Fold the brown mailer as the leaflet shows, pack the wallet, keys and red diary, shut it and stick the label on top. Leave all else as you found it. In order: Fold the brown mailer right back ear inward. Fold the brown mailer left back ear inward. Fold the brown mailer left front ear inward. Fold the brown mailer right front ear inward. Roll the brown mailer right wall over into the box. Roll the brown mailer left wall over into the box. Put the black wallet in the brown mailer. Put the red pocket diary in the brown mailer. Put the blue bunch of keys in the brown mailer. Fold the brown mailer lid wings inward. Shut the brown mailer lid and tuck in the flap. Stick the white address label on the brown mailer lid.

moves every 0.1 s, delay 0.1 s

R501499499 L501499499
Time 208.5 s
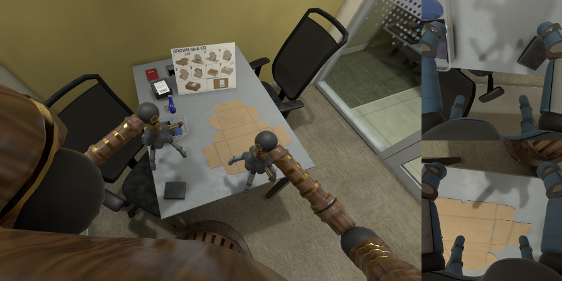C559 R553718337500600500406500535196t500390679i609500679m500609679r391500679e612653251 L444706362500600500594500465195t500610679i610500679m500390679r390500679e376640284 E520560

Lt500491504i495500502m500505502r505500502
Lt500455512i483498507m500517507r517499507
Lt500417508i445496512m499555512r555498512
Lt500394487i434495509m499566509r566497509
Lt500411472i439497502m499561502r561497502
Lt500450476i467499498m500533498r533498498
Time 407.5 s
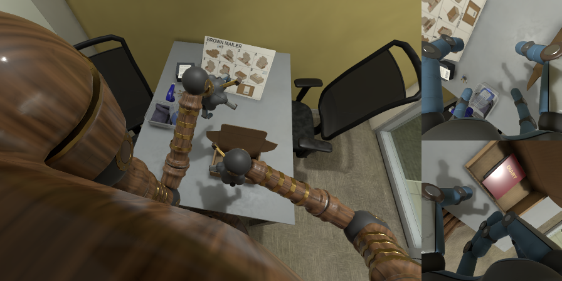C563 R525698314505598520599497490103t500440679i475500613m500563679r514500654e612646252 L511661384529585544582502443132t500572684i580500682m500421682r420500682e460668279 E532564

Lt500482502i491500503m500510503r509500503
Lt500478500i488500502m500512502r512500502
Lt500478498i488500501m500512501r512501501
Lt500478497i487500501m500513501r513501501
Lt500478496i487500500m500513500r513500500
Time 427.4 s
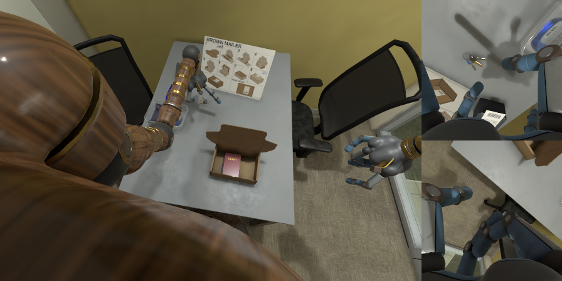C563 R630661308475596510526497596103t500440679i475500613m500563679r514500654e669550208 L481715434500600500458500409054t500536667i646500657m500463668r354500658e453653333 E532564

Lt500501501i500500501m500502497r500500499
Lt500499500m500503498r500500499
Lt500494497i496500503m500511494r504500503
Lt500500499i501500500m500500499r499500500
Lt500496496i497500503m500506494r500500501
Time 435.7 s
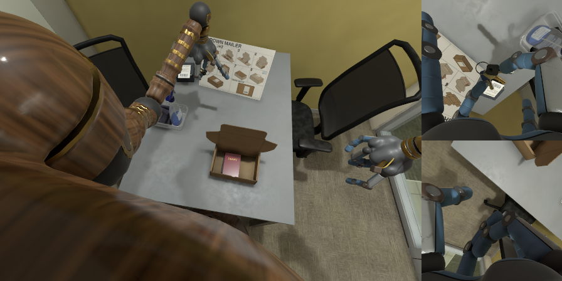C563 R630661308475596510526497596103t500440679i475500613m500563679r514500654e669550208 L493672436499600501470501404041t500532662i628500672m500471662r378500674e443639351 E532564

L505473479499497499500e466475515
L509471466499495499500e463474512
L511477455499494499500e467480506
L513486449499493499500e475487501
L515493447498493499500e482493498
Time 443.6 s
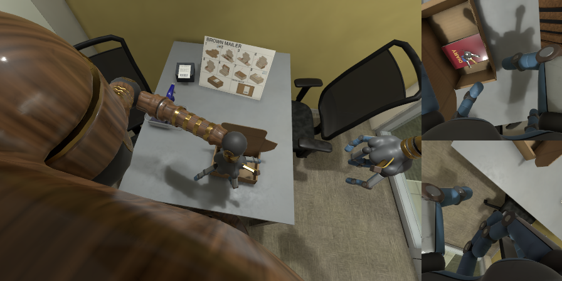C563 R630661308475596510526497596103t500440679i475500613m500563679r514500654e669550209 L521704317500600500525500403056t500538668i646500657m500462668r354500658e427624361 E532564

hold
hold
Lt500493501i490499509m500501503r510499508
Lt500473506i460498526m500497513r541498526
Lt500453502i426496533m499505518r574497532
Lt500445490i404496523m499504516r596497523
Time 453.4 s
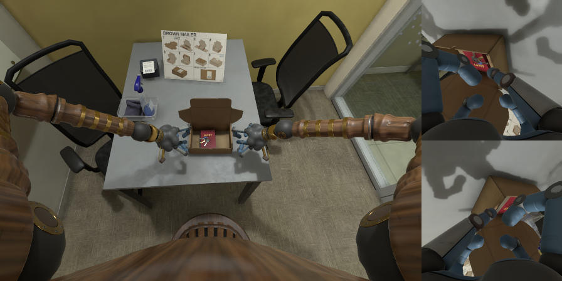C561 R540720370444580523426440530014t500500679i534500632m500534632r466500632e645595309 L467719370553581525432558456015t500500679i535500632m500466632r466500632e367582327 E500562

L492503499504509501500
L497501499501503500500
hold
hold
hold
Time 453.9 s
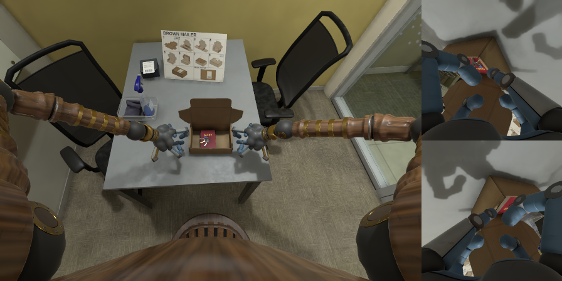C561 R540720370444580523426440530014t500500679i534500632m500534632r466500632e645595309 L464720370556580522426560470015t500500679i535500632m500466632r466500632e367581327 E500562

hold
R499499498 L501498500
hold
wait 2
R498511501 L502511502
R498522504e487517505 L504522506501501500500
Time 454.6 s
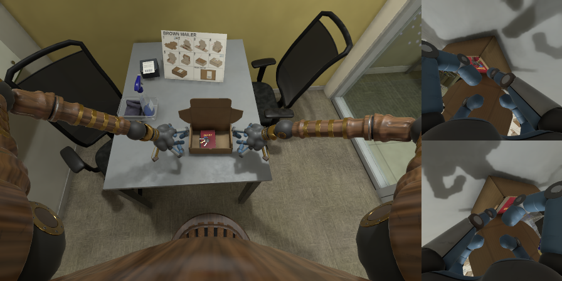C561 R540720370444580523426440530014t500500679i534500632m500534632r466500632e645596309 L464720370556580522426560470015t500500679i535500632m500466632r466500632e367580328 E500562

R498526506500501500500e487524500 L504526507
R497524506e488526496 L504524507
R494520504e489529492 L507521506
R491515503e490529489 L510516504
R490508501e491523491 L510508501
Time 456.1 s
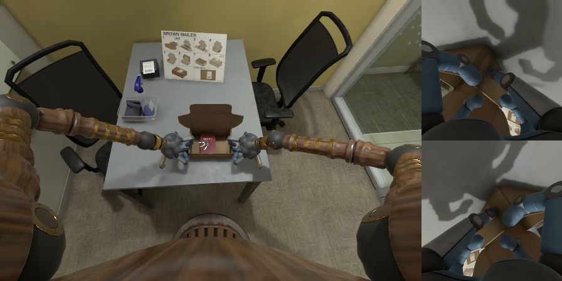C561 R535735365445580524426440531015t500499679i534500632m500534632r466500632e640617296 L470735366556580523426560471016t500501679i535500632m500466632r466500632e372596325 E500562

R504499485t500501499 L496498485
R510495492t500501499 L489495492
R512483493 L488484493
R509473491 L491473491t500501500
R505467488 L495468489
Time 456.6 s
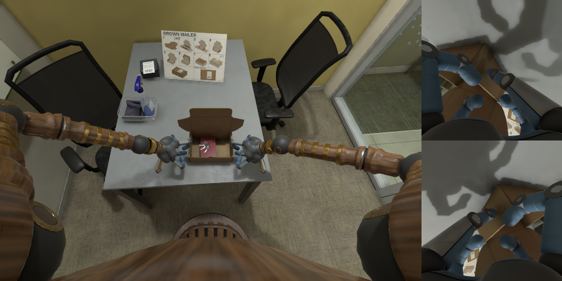C561 R539730358444580524427440531014t500500678i534500632m500534632r466500632e645616289 L466730359556580522426560471014t500499678i535500632m500466632r466500632e366595320 E500562

R504469489t500500501 L495469490
R502481493 L497481493
L499494498
L500500500
hold
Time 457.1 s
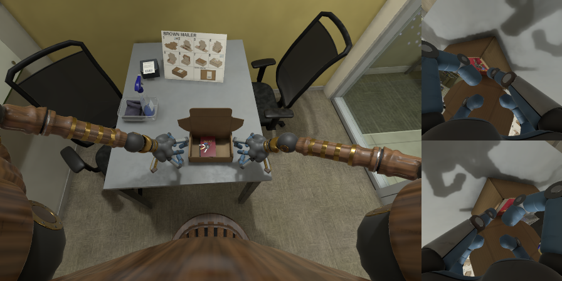C561 R540720356444580524426440531014t500500679i534500632m500534632r466500632e651611285 L464720357556580522426560471015t500500679i535500632m500466632r466500632e360585320 E500562

hold
hold
L500499498
L500499498
hold
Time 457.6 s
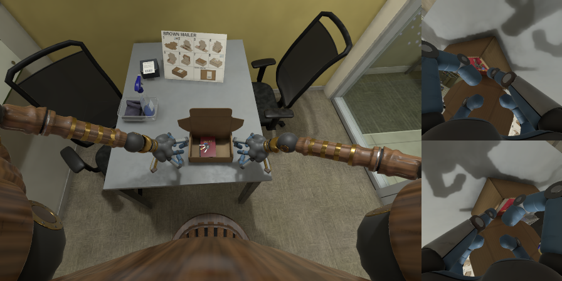C561 R540720355444580524427440531014t500500679i534500632m500534632r466500632e651611285 L464720357556580522426560471015t500500679i535500632m500466632r466500632e360585320 E500562

L500500499
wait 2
R499477505501501499500 L508498500502496497500
R498454512501501498500 L516497501503492493500
R497445515502501498500 L519496499504491491500
R496447515502501498500 L516495499504492492500e491538463
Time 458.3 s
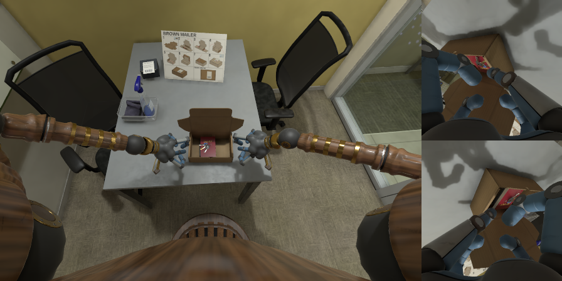C561 R540711358446580525426440531014t500500679i534500632m500534632r466500632e653607284 L468720357559577527430564468015t500500679i535500632m500466632r466500632e357592313 E500562

R497448515 L510496500503494495500e496524477
R497447516501501499500
R498448517502502499500 L500500500
R497449518503502498500
R494452523504502498500e499478519
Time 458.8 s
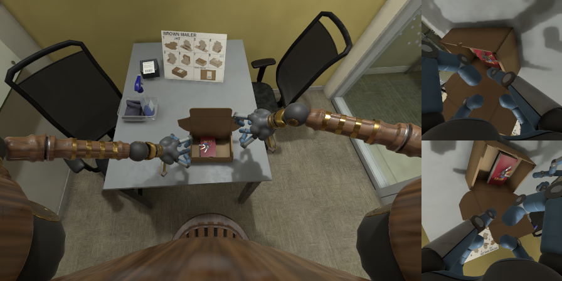C561 R539682367449581528425442531014t500500679i534500632m500534632r466500632e657595290 L473718358562571535438571465015t500500679i535500632m500466632r466500632e355602303 E500562

R492456529506502499500e495481522
R491463536508503499500
R489468540509503498500
R485474543508504498500
R481479544507505499500
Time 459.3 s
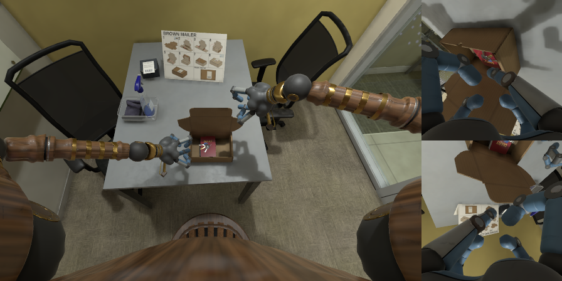C561 R535660385454579540424441528014t500500679i534500632m500534632r466500632e654587301 L473718357562571535438571465015t500500679i535500632m500466632r466500632e355602302 E500562

R474487542503506500500e470505537
R467494540499507500500e463503543
R460499536496508500500e456504545
R457502530494508500500e453504543
R461506515490507499500e455500538
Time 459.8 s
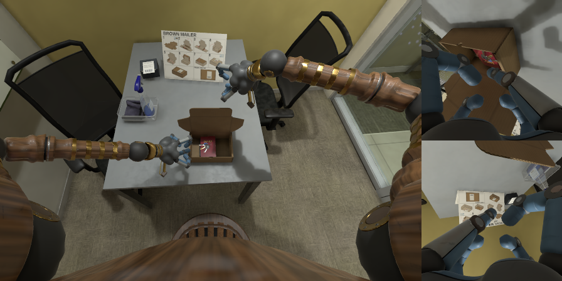C561 R520654408459579545427442536014t500500679i534500632m500534632r466500632e637588322 L473718357562571535438571465015t500500679i535500632m500466632r466500632e355602302 E500562

R467510500486506498500e458498532
R475511488484505497500e465496525
R482513481483504496500e469495521
R488513476483504495500
R493513472482503494500
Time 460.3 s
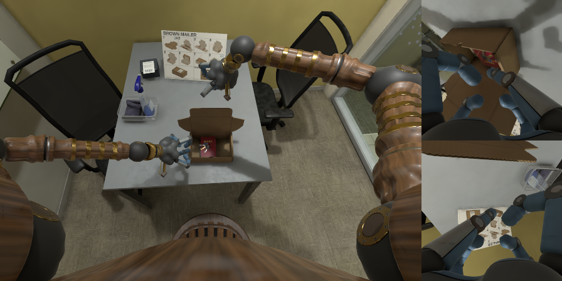C561 R504660408467591527430458557014t500500679i534500632m500534632r466500632e618586337 L473718357562571535438571465015t500500679i535500632m500466632r466500632e355602302 E500562

R497513469482502494500
R498513468482501494500
R499514468482501493500e479502509
R500514468482502493500e480502508
R500513468483502494500e480505507
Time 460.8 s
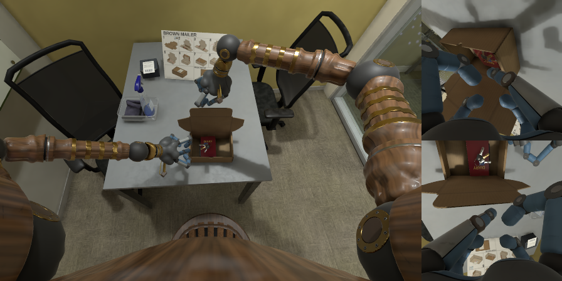C561 R501668391478598496429487570014t500500679i534500632m500534632r466500632e607586343 L473718357562571535438571465015t500500679i535500632m500466632r466500632e355602302 E500562

R500515469484501494500t500501499
R500513480489501496500t500498500
Rt500497501
R501500498t500494503
Rt500493504
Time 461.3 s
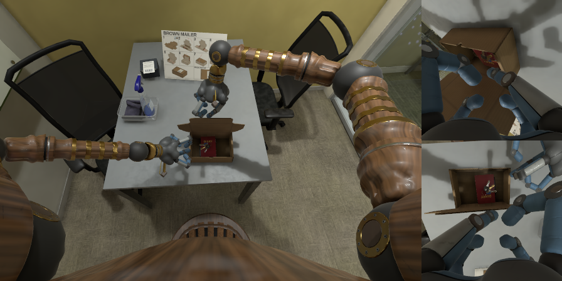C561 R501673379485596475431509572011t500503677i534500632m500534632r466500632e601589344 L473718357562571535438571465015t500500679i535500632m500466632r466500632e355602302 E500562

Rt500494503
Rt500495502
R503500499 L502499499
hold
hold
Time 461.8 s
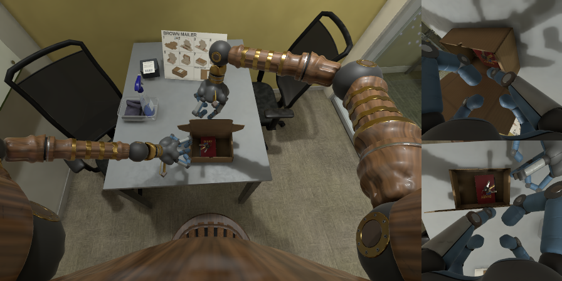C561 R501673379485596475431508572017t500498679i534500632m500534632r466500632e601589344 L473718357562571535438571465015t500500679i535500632m500466632r466500632e355602302 E500562

R502499498
hold
hold
Re496505500
Rt500499501e496519495
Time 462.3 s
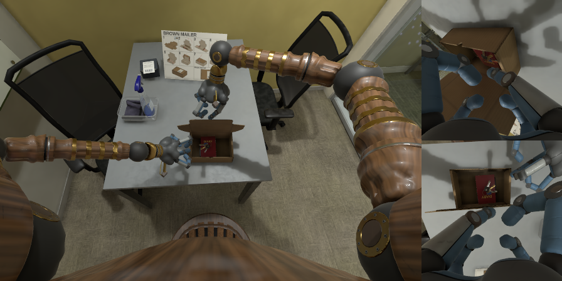C561 R502673379485596475431508572017t500497679i534500632m500534632r466500632e602589344 L473718357562571535438571465015t500500679i535500632m500466632r466500632e355602302 E500562

Re495528492
Re493530491
Rt500501500e491529490
Rt500501500e488537487
Re488533488 L501500499
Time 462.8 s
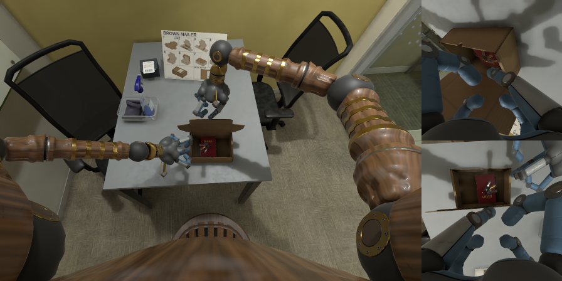C561 R502673379485596475431508572017t500498680i534500632m500534632r466500632e600601340 L473718357562571535438571465015t500500679i535500632m500466632r466500632e355602302 E500562

Rt500501500e485535487
R500501498e485532487
Rt500499501e482532486
Re482529487
Rt500499500e484523489
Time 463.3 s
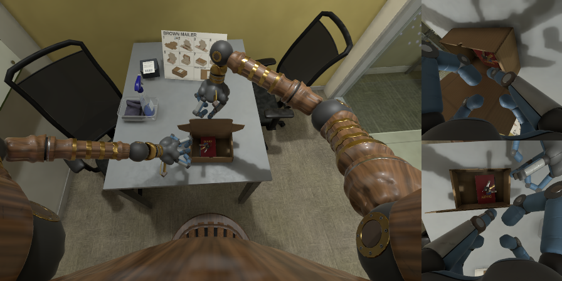C561 R502673379485596475431508572014t500501679i534500632m500534632r466500632e595617333 L473718357562571535438571465015t500500679i535500632m500466632r466500632e355602302 E500562

Rt500499500e483521490
R501500498e487514493
Re493505498
hold
hold
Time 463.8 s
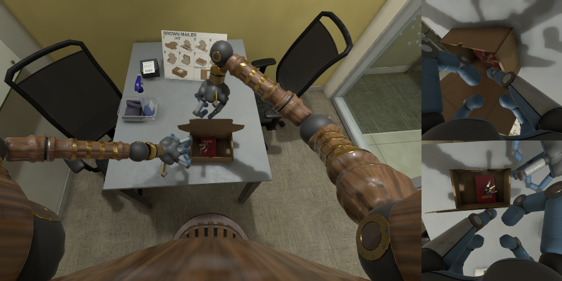C561 R502673379485596475431509572014t500500679i534500632m500534632r466500632e589626328 L473718357562571535438571465015t500500679i535500632m500466632r466500632e355602302 E500562

R501504506506499500500e505494503 L501508500
R501511512511499500500e512491504 L502516500
R502522510508500500500t500498500e508497500 L502516500
R502529504504500500500 L501510499
R501527500506500500500 L500505499
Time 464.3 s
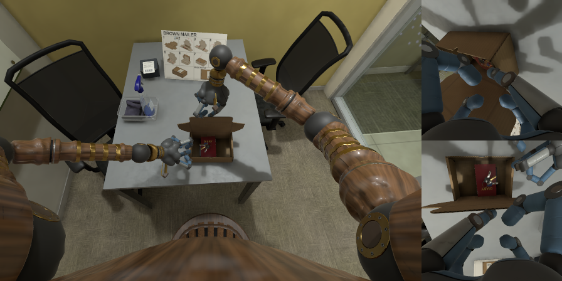C561 R502678383486598484431502572015t500500679i534500632m500534632r466500632e592624329 L474723358562571535438571465014t500499678i535500632m500466632r466500632e357606301 E500562

R501520498510501500500t500500501 Lt500503502
R503516497515501500500t500498502i499501502
R503517497518501499500t500500501i498502505 Lt500505503
R502517498519501498500t500498501i498502507 Lt500507504
R502517499520501498500t500496502i498502508e513514480
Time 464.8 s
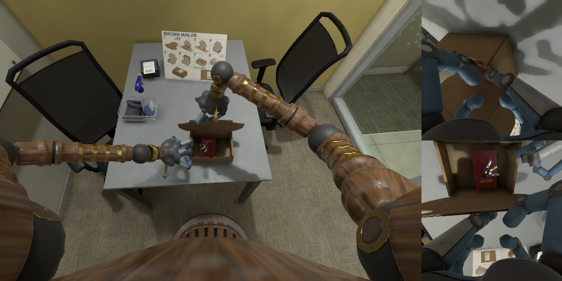C561 R502685384484599504431486571012t500502678i537499626m500534632r466500632e597631322 L474725359562570535439571466011t500496676i535500632m500466632r466500632e358607303 E500562

R502517499520501498500t500495502i497502509 Lt500508505
R501516499519501498500t500491505i496503507 Lt500509505
R499513498519502498500t500489507i495503504 Lt500510505
R498510497519501499500t500484510i494502500 Lt500508504
R499509496519501499500t500482511i494501500 Lt500511506
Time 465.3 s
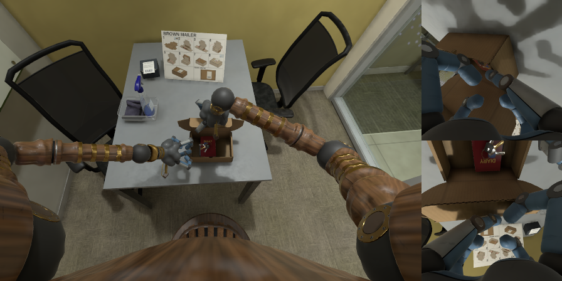C561 R502688384485591538431463562001t500513670i537501636m500534632r466500632e604638310 L473724358562570535439571466011t500496676i535500632m500466632r466500632e357607302 E500562

R499509497518501499500t500481512i495500498 Lt500512506
R500510498518500498500t500479513i497499498e505509483
R500512498518500498500t500478513i498499497e505508483 Lt500511505
R500513498518500499500t500472514i499499497e504509482 Lt500513506
R500514498518500499500t500470515i502499500e502509483 Lt500513507
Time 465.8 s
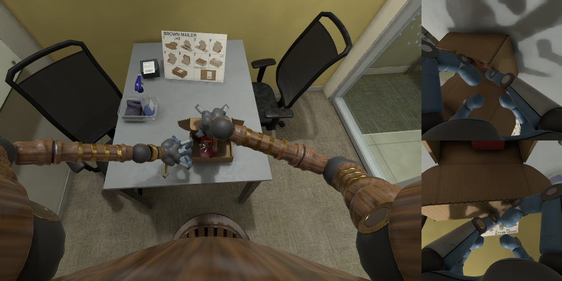C561 R502689384486573567431445546002t500513671i530502633m500534632r466500632e608643299 L473724359562570535439571466012t500497677i535500632m500466632r466500632e357607303 E500562

R500517497517500499500t500469516i503498500
R500521496516500499500t500473515i504499500 Lt500514507
R500528494510500499500t500471515
R499534493t500467517
R500531499t500468513i501500500 Lt500515507
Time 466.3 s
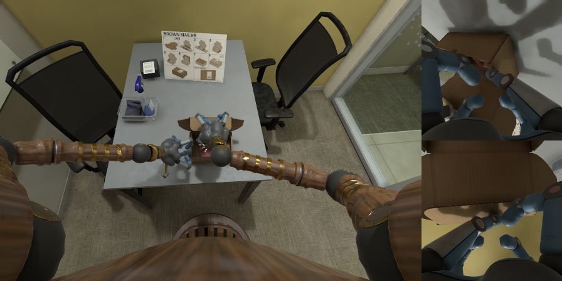C561 R502694383486549586431433527009t500505676i533500632m500534632r466500632e609648290 L473724359562570535439571466012t500497677i535500632m500466632r466500632e357607303 E500562

R501526501497500499500 Lt500516508
R501522504492500500500t500504499 Lt500517508
R501517505489500500500t500520493 Lt500517508
R501498498494500500500t500522492 Lt500517508
R501477489501500501500t500514494r501498500 Lt500518508
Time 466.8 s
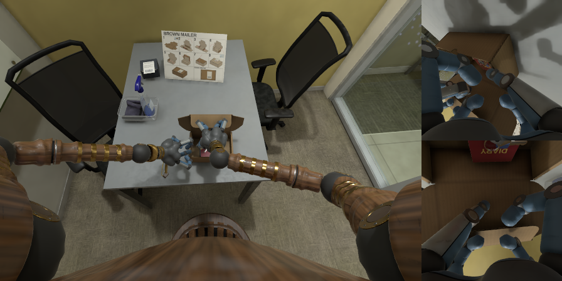C561 R502708383487557581430437533028t500486685i534500632m500534632r465501632e606650289 L474724358562570535439571466013t500498678i535500632m500466632r466500632e357607302 E500562

R501466486505500501500
R502464487506500500500
R501469478502500500500 Lt500519508
R501475467498500500500
R500479460495500500500r499501500
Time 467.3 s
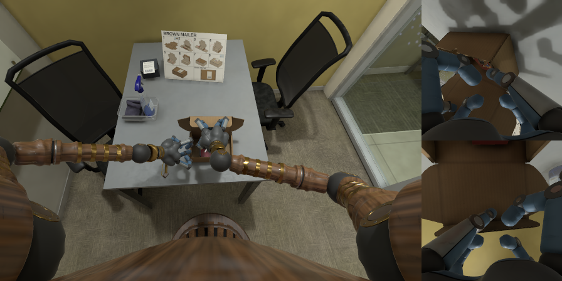C561 R502693375487553584430435530014t500500679i534500632m500534632r466499632e611648288 L474724358562570535439571466013t500499678i535500632m500466632r466500632e357607302 E500562

R500482461494500500500 Lt500519509
R501490475496500500500 Lt500520510
R501497491
Lt500517508
Lt500519508
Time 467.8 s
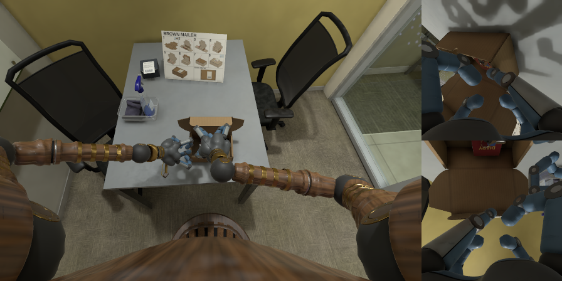C561 R502686361486559580430437534014t500500679i534500632m500534632r465500632e614647286 L474723358562570535439571466014t500499678i535500632m500466632r466500632e357607302 E500562

hold
hold
R500499499 Lt500517509
hold
Lt500519509
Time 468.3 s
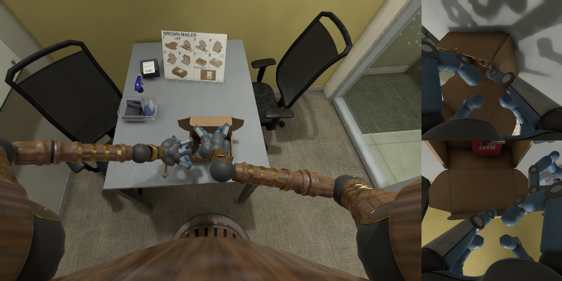C561 R502686361487559580430437535014t500500679i534500632m500534632r465500632e613648285 L474724358562570535439571466014t500499678i535500632m500466632r466500632e357607302 E500562

Lt500520509
Lt500521509
hold
R506499500498498503500 L497499500499501500500t500522509
R516499500494495507500 L493489500497501497500
R523498499491492511500 L487486501494502494500
R525498498490491512500 L481491502492504491500
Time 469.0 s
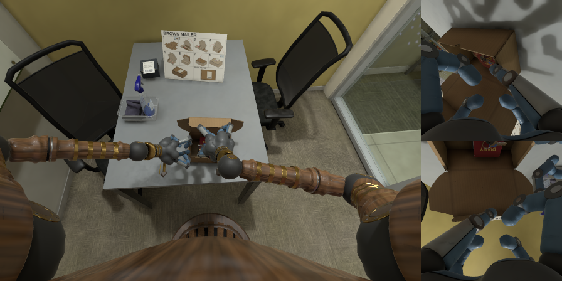C561 R506686360479562576433435535014t500500679i534500632m500534632r465500632e620644285 L472720358565569532441572464026t500511684i535500632m500466632r466500632e356603303 E500562

R525498497489491513500 L477494503491506488500t500504502
R524498498489491513500 L476496504490506487500t500501500
R524498498490491513500 L478495506490506487500t500489496
R525498498490490512500 L482494509490506487500t500485494
R525499498490490512500 L489492516490505487500t500486494e517503520
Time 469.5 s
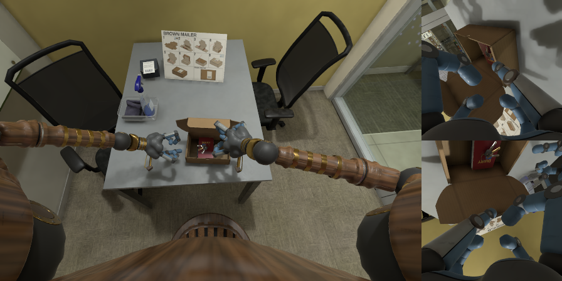C561 R517686359453567558443427538014t500500679i534500632m500534632r465500632e644623282 L461717360581557513453577456026t500512684i535500632m500466632r466500632e356593310 E500562

R524499499490491513500 L497491523490505488500e520514517
R523502502489491513500 L502490527490506488500e524525514
R522505506489490513500 L505489530490506487500e528532512
R519510511490491513500 L506490530490505487500t500499499e534537512
R517514516491491512500 L506491530491505488500e540539512
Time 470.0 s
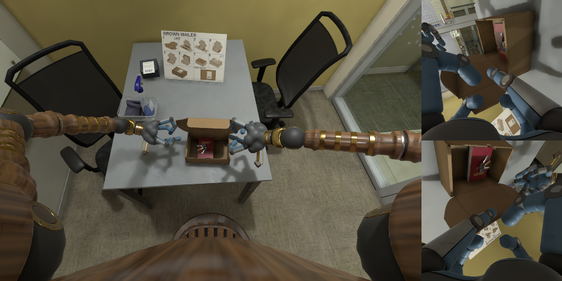C561 R528687360430562536454423544014t500500679i534500632m500534632r465500632e657593291 L460711374593537495466577445015t500501679i535500632m500466632r466500632e366601318 E500562

R516517519491491512500 L504492523493504490500e537533509
R515518520490491512500 L502496510
R514518520490491512500e462494547 L501498501499500498500
R514518520491491512500e469516529
R514520517491492512500e472533518 Lm499500501
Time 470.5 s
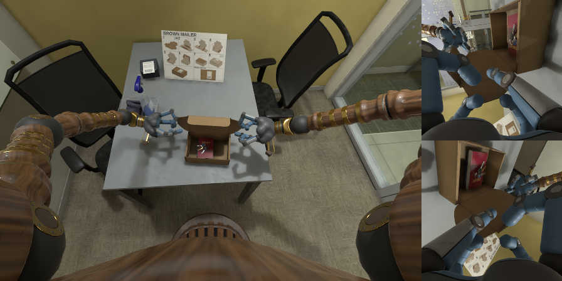C561 R536697369413548514465422551014t500500679i534500632m500534632r465500632e643576318 L462708381596525487472575440015t500500678i535500632m500466632r466500632e379613320 E500562

R513519517491492511500e472541513
R512518517492492510500e471546508
R511517515493493509500e471548504
R509515513493495509500e468548501
R507511511494496507500e469544500
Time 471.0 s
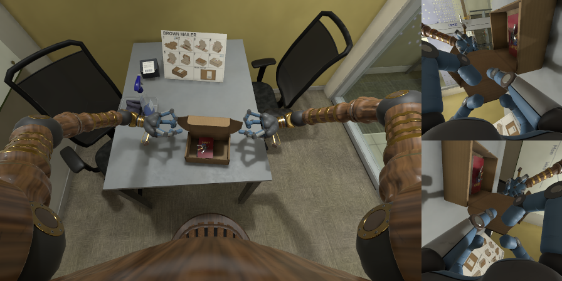C561 R543706378405531494472424559014t500500679i534500632m500534632r465500632e629596324 L462708381596525488472575440015t500500678i535500632m500465632r466500632e379613320 E500562

R504506505
R502501500500500501500 Lm500501500
R500499499 Lm500501499
hold
hold
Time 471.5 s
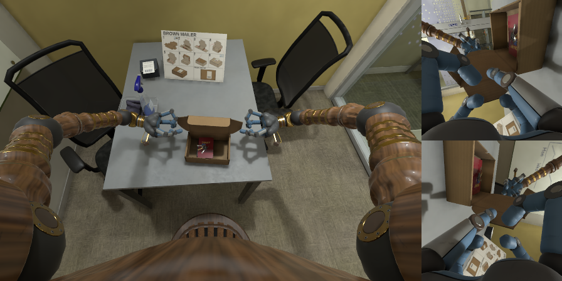C561 R545708380404525490474425561014t500500679i534500632m500534632r465500632e622607324 L462708381596525487472575440014t500500678i535500632m500466632r466500632e379613320 E500562

hold
hold
R499498499 L499499499
Lm499500500
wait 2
Lt500514505m500499500
hold
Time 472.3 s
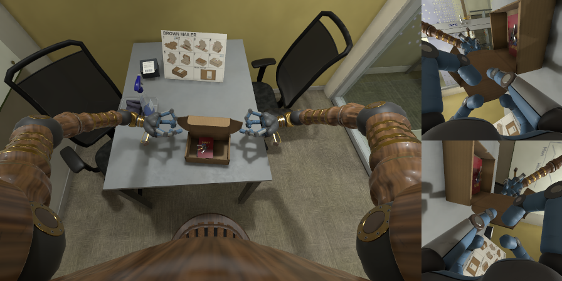C561 R544708380404526490474425561014t500500679i534500632m500534632r465500632e622607324 L462708381596525487472575440014t500500678i535500632m500466632r466500632e379613320 E500562

Lt500514505
Lt500515504
Lt500515503
Lt500515503
Lt500509501
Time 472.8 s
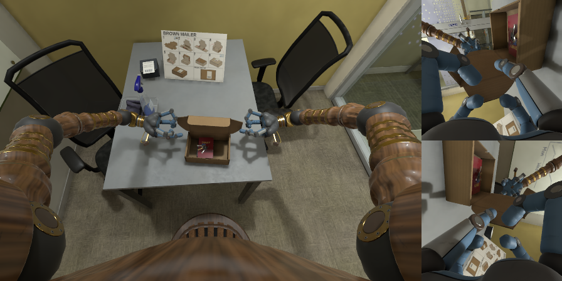C561 R544708380404526490474425561014t500500679i534500632m500534632r465500632e622607324 L462708381596525487472575440039t500524686i535500632m500465632r466500632e379613320 E500562

Lt500502499
hold
Lt500496497
Lt500495497
Lt500494497
Rt500488504 Lt500493496
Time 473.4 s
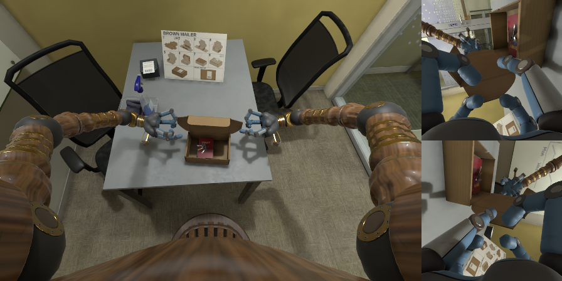C561 R544708380404526490474425561014t500500679i534500632m500534632r465500632e622607324 L462708381596525487472575440043t500528684i535500632m500465632r466500632e379613320 E500562

Rt500486505 Lt500494496
Rt500486505 Lt500494496
Rt500485504 Lt500496497
Rt500485503
Rt500485503
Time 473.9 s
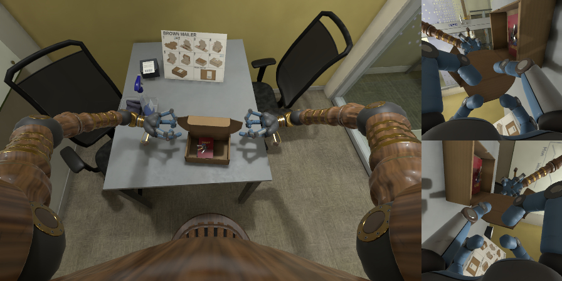C561 R544708380404526490474425561032t500482685i534500632m500534632r465500632e622607324 L462708381596525487472575440033t500518678i535500632m500465632r466500632e379613320 E500562

Rt500488501
Rt500495500
Rt500500499
Rt500505497
Rt500505497
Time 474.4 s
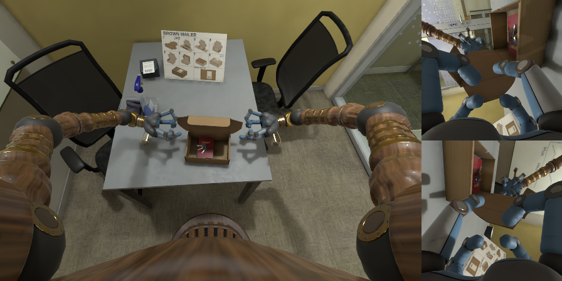C561 R544708380404526490474425561047t500467687i534500632m500534632r465500632e622607324 L462708381596525487472575440032t500517677i535500632m500465632r466500632e379613320 E500562

Rt500505497
Rt500506496
R499499500t500507496 L500499501
R496498505499504500500t500507496e498507497 L499499513499502500500e522511509
R494498510498507501500t500506496e502510492 L498498524498504500500e542517518
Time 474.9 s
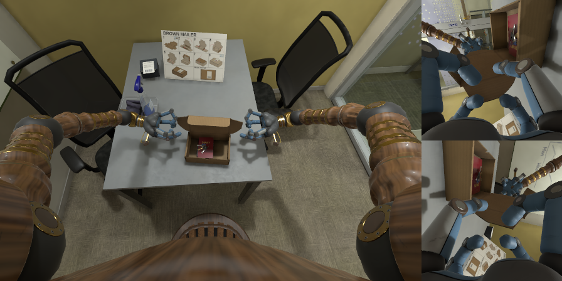C561 R544708380404526490474425561037t500477681i534500632m500534632r465500632e622607324 L462708381596525487472575440032t500517677i535500632m500465632r466500632e379613321 E500562

R493498510498507501500e503510491 L500498525497505500500
R492499509498506500500e501509493 L504498520498504501500
R491498508499506500500t500503497e501508494 L505498516499503501500
R484498505499505500500t500504496e498510494 L512497508
R473499501t500503496e494513496 L524498498
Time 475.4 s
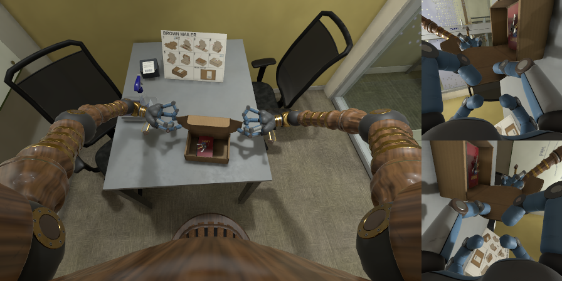C561 R540708386403525501482427566031t500483677i534500632m500534632r465500632e624610319 L462708393594526479467572439032t500517677i535500632m500465632r466500632e401620329 E500562

R472498498500504500500t500503496 L525498492500497499500t500498498
R480499497501508500500t500502496 L517499491500491499500
R488499496501512501500t500499501 L510499492500486499500t500501500
R492499494500516501500t500498503 L506499491500483499500
R496499493500518501500t500500502 L503499491500482499500
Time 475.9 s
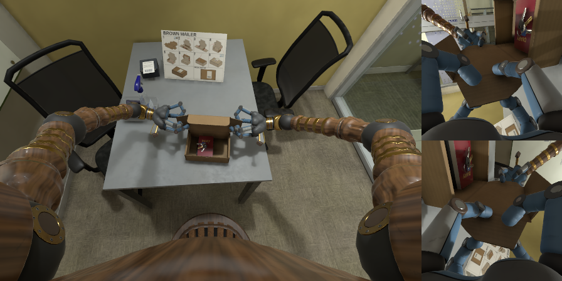C561 R529708387404524512490427568027t500487671i534500632m500534632r465500632e628614313 L472708391596524489475573436031t500516676i535500632m500465632r466500632e390617325 E500562

R497499493501518501500t500501500 L502499491500481499500t500501501
R496500494500517501500t500500501 L502500492500481499500
R497500496500517501500t500498502 L502500494500481499500
R497500497500516501500t500498501 L502499496500480499500
R497499496500515501500 L503500496500480499500
